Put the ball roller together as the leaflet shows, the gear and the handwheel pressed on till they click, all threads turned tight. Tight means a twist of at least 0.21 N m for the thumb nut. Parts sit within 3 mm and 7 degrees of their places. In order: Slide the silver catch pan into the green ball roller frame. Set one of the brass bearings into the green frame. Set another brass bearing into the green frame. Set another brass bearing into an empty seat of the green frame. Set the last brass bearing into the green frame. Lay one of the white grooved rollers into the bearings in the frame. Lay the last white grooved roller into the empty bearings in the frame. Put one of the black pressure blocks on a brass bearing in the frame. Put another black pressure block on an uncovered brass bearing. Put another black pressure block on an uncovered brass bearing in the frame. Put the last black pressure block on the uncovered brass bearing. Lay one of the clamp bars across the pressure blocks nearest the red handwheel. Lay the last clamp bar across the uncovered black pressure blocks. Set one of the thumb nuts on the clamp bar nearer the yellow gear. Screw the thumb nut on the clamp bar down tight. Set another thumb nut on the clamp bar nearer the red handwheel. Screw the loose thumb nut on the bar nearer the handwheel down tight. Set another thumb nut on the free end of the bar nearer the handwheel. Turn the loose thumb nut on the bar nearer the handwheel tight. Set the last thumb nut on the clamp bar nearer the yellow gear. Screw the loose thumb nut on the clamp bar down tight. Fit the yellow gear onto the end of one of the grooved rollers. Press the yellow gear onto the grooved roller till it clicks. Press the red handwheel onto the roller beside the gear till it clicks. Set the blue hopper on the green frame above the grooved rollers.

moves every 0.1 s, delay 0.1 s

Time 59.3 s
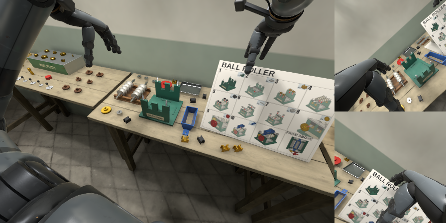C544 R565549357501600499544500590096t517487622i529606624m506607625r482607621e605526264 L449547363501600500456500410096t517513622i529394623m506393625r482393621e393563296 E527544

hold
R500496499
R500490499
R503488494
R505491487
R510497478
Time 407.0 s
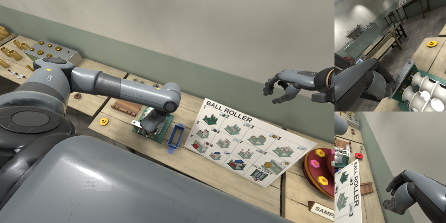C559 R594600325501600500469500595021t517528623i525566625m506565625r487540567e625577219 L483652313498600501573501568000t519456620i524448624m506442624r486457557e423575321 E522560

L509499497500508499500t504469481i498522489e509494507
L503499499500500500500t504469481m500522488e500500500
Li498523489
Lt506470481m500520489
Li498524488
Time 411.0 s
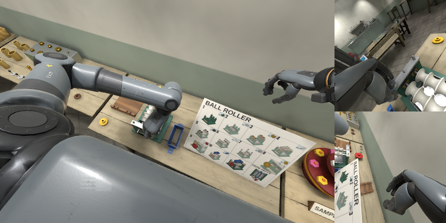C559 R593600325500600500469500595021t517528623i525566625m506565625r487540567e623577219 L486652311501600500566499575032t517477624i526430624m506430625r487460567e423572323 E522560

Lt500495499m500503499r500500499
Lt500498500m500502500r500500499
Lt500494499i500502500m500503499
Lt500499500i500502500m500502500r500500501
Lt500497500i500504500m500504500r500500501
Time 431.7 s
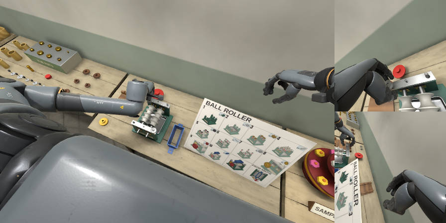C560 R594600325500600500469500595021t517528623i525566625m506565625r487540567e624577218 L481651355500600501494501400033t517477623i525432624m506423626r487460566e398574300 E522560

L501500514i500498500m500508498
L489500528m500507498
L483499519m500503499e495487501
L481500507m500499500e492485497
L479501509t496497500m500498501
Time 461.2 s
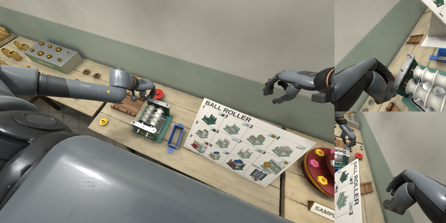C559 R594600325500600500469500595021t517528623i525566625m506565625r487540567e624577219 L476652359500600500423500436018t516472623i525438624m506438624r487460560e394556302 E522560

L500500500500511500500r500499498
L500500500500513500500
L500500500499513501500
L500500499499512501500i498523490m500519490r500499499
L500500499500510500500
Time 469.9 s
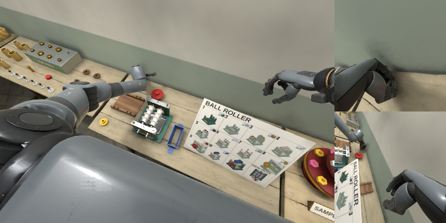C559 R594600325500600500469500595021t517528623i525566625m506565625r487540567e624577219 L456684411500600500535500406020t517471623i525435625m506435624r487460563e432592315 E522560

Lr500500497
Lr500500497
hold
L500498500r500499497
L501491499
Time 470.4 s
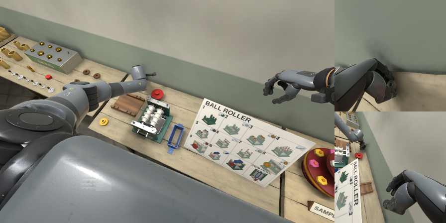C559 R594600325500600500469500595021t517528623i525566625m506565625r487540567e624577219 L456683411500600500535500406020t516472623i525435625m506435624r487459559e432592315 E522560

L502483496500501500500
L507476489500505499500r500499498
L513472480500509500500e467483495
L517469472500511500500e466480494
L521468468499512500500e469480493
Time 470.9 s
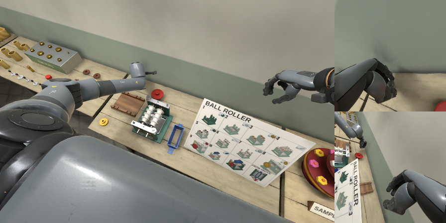C559 R594600325500600500469500595021t517528623i525566625m506565625r487540567e624577219 L461671403500600501524501403020t516472623i525435625m506435624r487458556e418585313 E522560

L522468466499512500500e473480493
L523467467499513500500
L523469466499513500500
L524471465499513500500
L525474463499513500500
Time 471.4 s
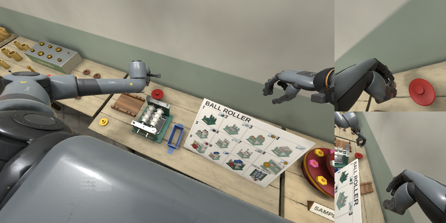C559 R594601325500600500469500595021t517528623i525566625m506565625r487540567e624577219 L475652383500600500498500400020t516472623i525435625m506435624r487458556e405575309 E522560

L526477461500513500500
L527481460500513500500e492489497
L527485459499513500500
L527490459499512500500
L528493459499512500500
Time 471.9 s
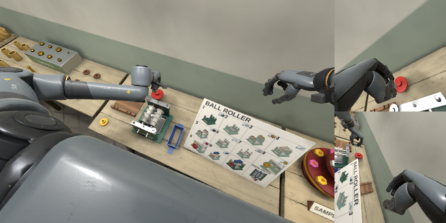C559 R594601325500600500469500595021t517528623i525566625m506565625r487540567e624577219 L491643361500600501474501403020t516472623i525435625m506435624r487458556e401571307 E522560

L527495461499512500500
L524496465500511500500
L518499473500508500500e504505502
L512502482499505500500
L506506491499503500500
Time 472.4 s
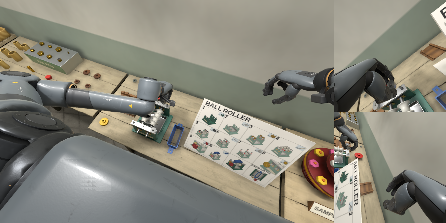C559 R594600325500600500469500595021t517528623i525566625m506565625r487540567e624577219 L501642346500600500459500409020t516472623i525435625m506435624r487458556e403574307 E522560

L502510496
L501507499
hold
L500500500
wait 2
L500501501501500500500
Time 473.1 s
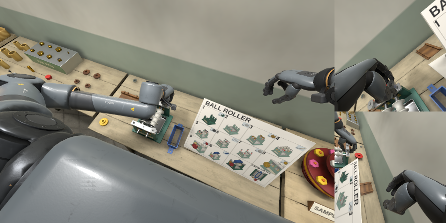C559 R594600325500600500469500595021t517528623i525566625m506565625r487540567e624577219 L501645346500600500459500409020t516472623i525435625m506435624r487458556e404576307 E522560

L500502502502500499500
L501504503502500499500
L501504503503500499500
L501504502
L500503501
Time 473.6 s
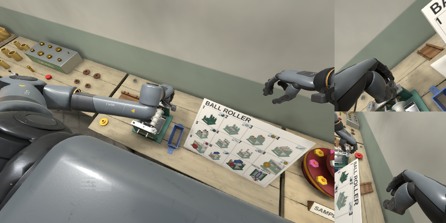C559 R594600325500600500469500595021t517528623i525566625m506565625r487540567e624577219 L502647347501600504459504409020t516472623i525435625m506435624r487458556e404577306 E522560

L500503500
L500504499
L500505499
L500506500
L500506500
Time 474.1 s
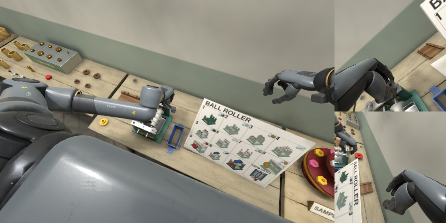C559 R594600325500600500469500595021t517528623i525566625m506565625r487540567e624577219 L502649347501600504459504409020t516472623i525435625m506435624r487458556e405579305 E522560

L500505500
L500505500t503489497r500499500
L500504500
L500503500
L500500500
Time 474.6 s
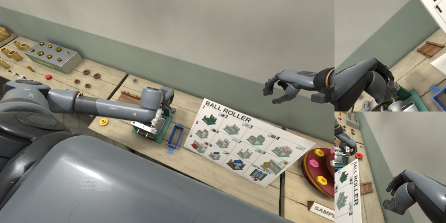C559 R594600325500600500469500595021t517528623i525566625m506565625r487540567e624577219 L502651348501600504459504409020t517472623i525435625m506435624r486457556e405580305 E522560

hold
hold
L500500499
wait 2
Lt501492499i500505499m500505499
Lt500498500i500501500m500501500
Lt500501500i500499500m500499500
Lt500501500i500499500
Lt501502500i500498500m500498500
Lt500503500i500498500m500498500
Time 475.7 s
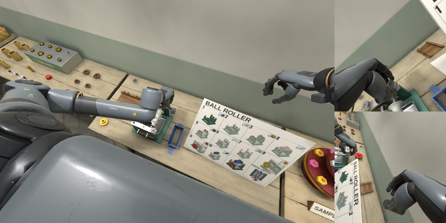C559 R594600325500600500469500595021t517528623i525566625m506565625r487540567e624577219 L502651347501600504459504409025t517474623i525433625m506432625r486457556e405580305 E522560

Li500497500m500497500
Lt500501500
Li500498500r500501502
Lt500501500r500501505
L498499500r500503507
L486499499498500500500r500502507
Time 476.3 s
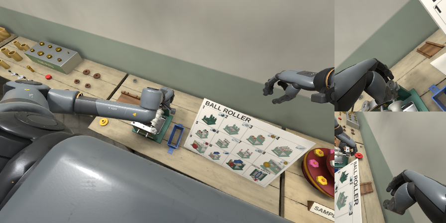C559 R594600325500600500469500595021t517528623i525566625m506565625r487540567e624577219 L501651347501600504459504409030t517476623i526430625m506430625r487459561e405580305 E522560

L479499499497500501500r500501505
L492500497497500501500
L509500495
L518500492i499507498
L520500488i499508498
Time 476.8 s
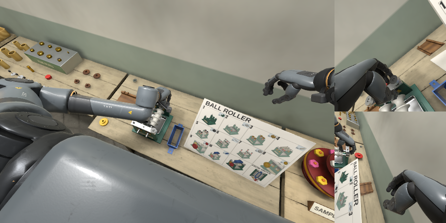C560 R594600325500600500469500595021t517528623i525566625m506565625r487540567e624577218 L501651346500600500459500409033t517476623i526426625m506429625r487460566e405579304 E522560

L517500483i499507498
L513500485i500502500
L507500507i500498501m500508498e508501507
L501500529m500508497e507494511
L492500527
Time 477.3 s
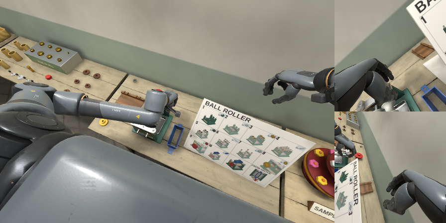C559 R594600325500600500469500595021t517528623i525566625m506565625r487540567e624577219 L506651346500600500459500409030t517477623i526431624m506429625r487460566e408581308 E522560

L485500516m500499500r500500501
L483500515
L484500514t496492499
L482500496t496488499
L484501478t499489499
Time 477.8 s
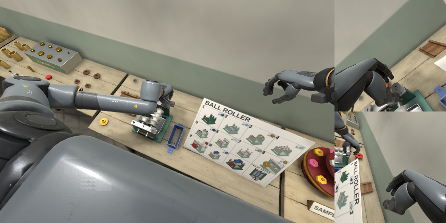C559 R594600325500600500469500595021t517528623i525566625m506565625r487540567e624577219 L499651354500600500459500409034t516480624i526430625m506429624r487460567e404577306 E522560

L499501479t500497500
L514499488t501501500
L521500490t501503500e513511507
L521500488i499506499e513511506
L517500484i499506499e509511502
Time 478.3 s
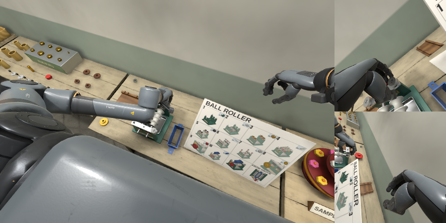C560 R594601325500600500469500595021t517528623i525566625m506565625r487540567e624577218 L502651345500600501459501409033t516477623i526429625m506426625r487460567e405580305 E522560

L512500485i500501499m500504499e507509501
L507500507i500499500m500507499e507502506
L502500529m500509498e507496510
L493500527m500504499
L485500516m500501500
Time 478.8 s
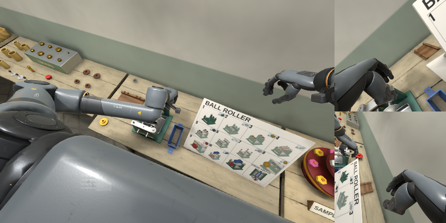C559 R594600325500600500469500595021t517528623i525566625m506565625r487540567e624577219 L505651350501600500459500409034t519480624i526429624m506431624r487460567e408581308 E522560

L482500515m500498501
L483500514t495492499
L482501496t496488499
L484501478t499488499
L498501478t500497500
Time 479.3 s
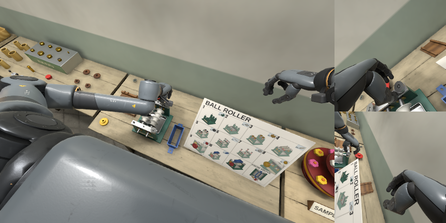C560 R594600325500600500469500595021t517528623i525566625m506565625r487540567e624577218 L496651348500600500459500409030t516475623i526429624m506430625r487460567e402576303 E522560

L514499488t501501500
L521500490i500503500e513511507
L521501488i499506500
L517501484t501501500i499507499
L512501485i500502500m500504499
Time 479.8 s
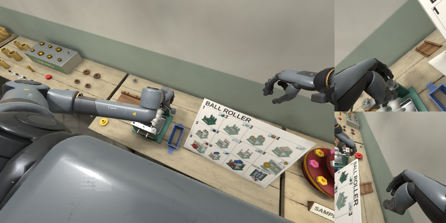C560 R594601325500600500469500595021t517528623i525566625m506565625r487540567e624577218 L503651344500600501459501409033t516476623i526429625m506424626r487460567e406582305 E522560

L507500507m500507498
L501500529i500498500m500509497
L493499527i500499500m500504499
L486500515m500500501
L483500515t497497500m500498501
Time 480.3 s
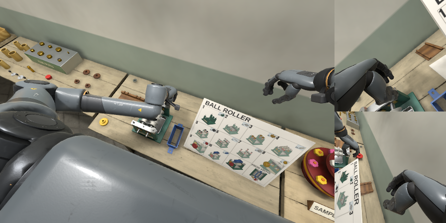C559 R594601325500600500469500595021t517528623i525566625m506565625r487540567e623577219 L503651350500600499459500409036t521483624i526429625m506431624r487460567e407581307 E522560

L483500514t495493499e492488500
L481500497t495488499e487488494
L484501478t498489499e484492487
L498501479t500497500e494501493
L513500488t501501500
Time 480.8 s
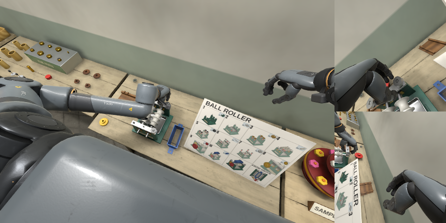C560 R594600325500600500469500595021t517528623i525566625m506565625r487540567e624577218 L496651347500600501459501409030t515474623i526427625m506429625r487460567e402576303 E522560

L522500490
L522500488t501502500i499506499
L517500484i499506499
L512500485i500502500
L507501507i500499500m500508498
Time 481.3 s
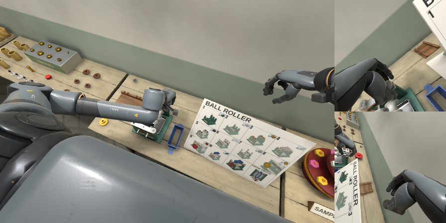C560 R594600325500600500469500595021t517528623i525566625m506565625r487540567e624577218 L505651342500600500459500409033t517477623i526430625m506424626r487460567e407583304 E522560

L501500529i500499500m500508498
L493500527e499490506
L486500516m500499500e492487501
L483500516
L484500514t496493499
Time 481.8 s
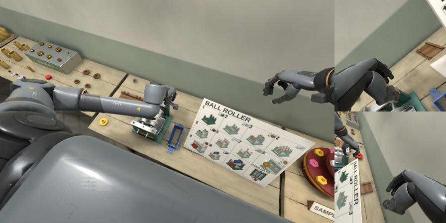C559 R594600325500600500469500595021t517528623i525566625m506565625r487540567e623577219 L502652351500600499459500409039t520485624i526429625m506430624r487460567e406579307 E522560

L482500496t496488499
L484501478t498488499
L498501479t500497500
L513499488t501501500
L521500490
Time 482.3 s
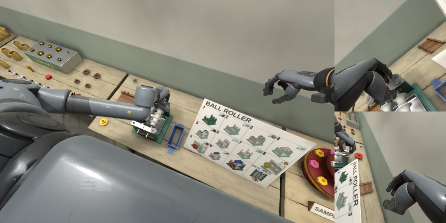C559 R594600325500600500469500595021t517528623i525566625m506565625r487540567e624577219 L497652347500600501459501409031t516474623i526425625m506429624r487460567e403579303 E522560

L521501488t501502500i499506499
L517500484i499506499m500501500e510509504
L512500485i500502500
L507500507m500508499
L502500529i500499500m500509498
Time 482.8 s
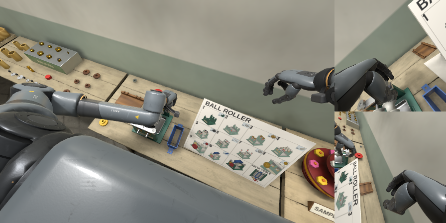C559 R594600325500600500469500595021t517528623i525566625m506565625r487540567e624577219 L505652342500600500459500409033t517477623i526430624m506425625r487460567e408583306 E522560

L493500527i500499500m500505499
L485501515m500499500
L483500515
L484501516t495493499
L483501504t496488499
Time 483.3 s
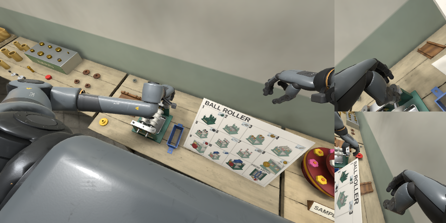C559 R594600325500600501469500595021t517528623i525566625m506565625r487540567e624577220 L500652354500600500459500409039t517485624i526430625m506430624r487460567e405579307 E522560

L484501491t498488499
L490500489t500497500
Lt501501500
hold
Lt501502500
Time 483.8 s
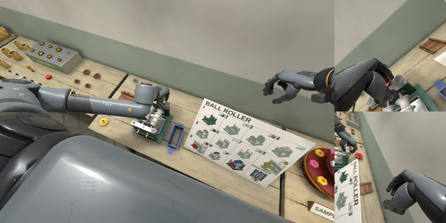C559 R594600325500600500469500595021t517528623i525566625m506565625r487540567e624577219 L495652350500600500459500409030t516476623i526430625m506429624r487460567e401577304 E522560

hold
hold
L499500496e499497501
L499500489
L504500488
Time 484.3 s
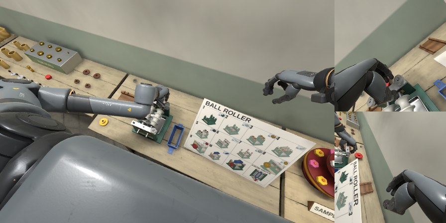C559 R594600325500600500469500595021t517528623i525566625m506565625r487540567e624577219 L495652348500600500459500409031t517477623i526429625m506429624r487460567e401576303 E522560

L512500492
L519500492
L522500489i500505499
L519500485i499506499
L515500481
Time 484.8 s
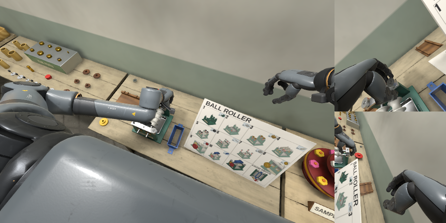C560 R594600325500600500469500595021t517528623i525566625m506565625r487540567e624577218 L502652345500600500459500409034t517477623i526429624m506425625r487460567e406582304 E522560

L509500495i500501500m500507499
L504500522i500499500m500509498e508497510
L497500531m500507498e504491510
L488500521m500501499
L484500514m500499500
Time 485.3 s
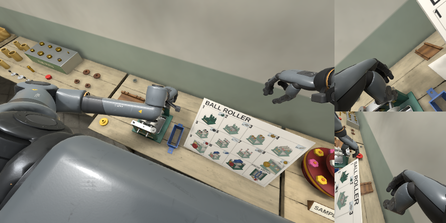C559 R594600325500600500469500595021t517528623i525566625m506565625r487540567e624577219 L505652350501600500459500409033t519480624i526430624m506432624r487460567e408581307 E522560

L483500517m500498501
L482500507t495490499
L481501485t497487499
L491501476
L507499484t501499500
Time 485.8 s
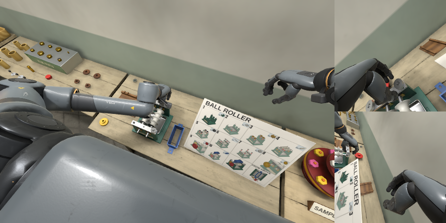C560 R594601325500600500469500595021t517528623i525566625m506565625r487540567e624577218 L496652348500600500459500409030t516476623i526429624m506430625r487460567e402577302 E522560

L518499490t501502500
L522500489i500505500
L519500486i499507500e511510505
L515500481
L510501495i500501500m500507498
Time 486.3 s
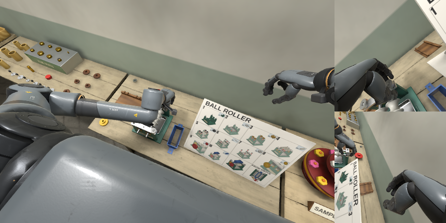C560 R594601325500600500469500595021t517528623i525566625m506565625r487540567e624577218 L505652342500600501459501409034t516477623i526430625m506423626r487460567e407583304 E522560

L505501521i500499500m500509498
L497500530
L488499520m500501500
L483500514m500499500
L483500517m500498501
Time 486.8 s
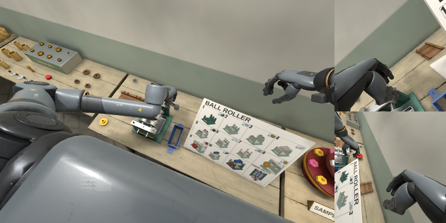C559 R594600325500600500469500595021t517528623i525566625m506565625r487540567e623577219 L502652351500600500459500409038t520485624i526430625m506431624r487460567e406581306 E522560

L483500507t496490499
L482500485t498488499m500499500e483488489
L491502476t500494500
L507500484t501500500
L518499490
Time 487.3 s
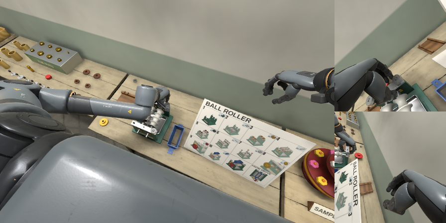C559 R594601325500600500469500595021t517528623i525566625m506565625r487540567e624577219 L497652347500600501459501409031t516475624i526425625m506430624r487460567e403579303 E522560

L522500489
L518501486i499506499
L514500481
L510500495i500501500m500506499
L505500521i500499500m500509498e509498511
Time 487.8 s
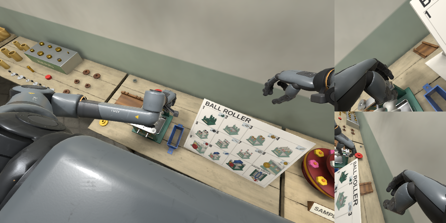C560 R594601325500600500469500595021t517528623i525566625m506565625r487540567e624577218 L505652341500600500459500409033t517477623i526430625m506423626r487460567e407585304 E522560

L497500530i500499500m500507499
L488500520m500501500
L484500514
L483501517m500498500
L481501507t494491499
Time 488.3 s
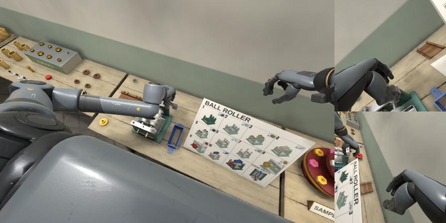C559 R594600325500600501469500595021t517528623i525566625m506565625r487540567e624577220 L500652353500600500459500409041t520487624i526429625m506430624r487460567e406580307 E522560

L479500486t495486499m500499500
L490501477t498493499
L508500484t500499500
L519499490t501502500e512510506
L523500489e514511507
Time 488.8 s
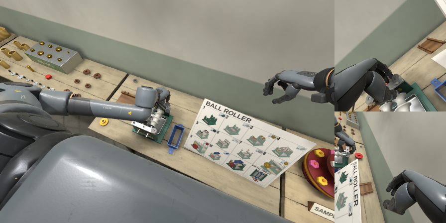C559 R594600325500600500469500595021t517528623i525566625m506565625r487540567e624577219 L499652346500600501459501409032t516475623i526424625m506429624r487460567e404580303 E522560

L520501486500501500500t501502500i499507499
L514501481
L508500495i500501500m500506499
L504500522i500499500m500508498
L497499530m500507498
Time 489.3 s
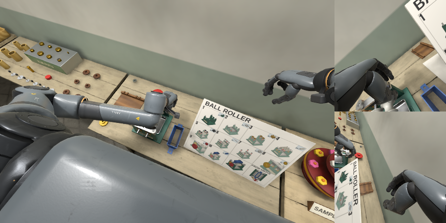C559 R594601325500600500469500595021t517528623i525566625m506565625r487540567e624578219 L506653347500600501458501409031t517477623i526430624m506429625r487460567e408584306 E522560

L489499520m500502500
L484500514m500499501
L484500517t497495500
L482500507t494490499e490489498
L480500486t496486499e483488490
